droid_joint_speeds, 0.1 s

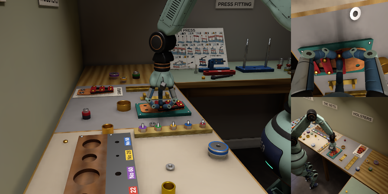R joints 26 31 113 7 28 -9, 391 -204 29, 1 0 -100, 92 -39 1, 16, tips 0 -17 132, 14 8 131, -13 8 132. Torso joints 272. Base. Camera 336 659 379, 12 -93 -33, -99 -13 0

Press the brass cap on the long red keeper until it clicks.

[0.00, 0.00, 0.00, 0.00, 0.00, 0.00, 0.87, 0.000, 0.000, 0.000, 0.000, 0.000, 0.000, 0.000, 0.000, 0.000, 0.000, 0.000, 0.000, 0.00]
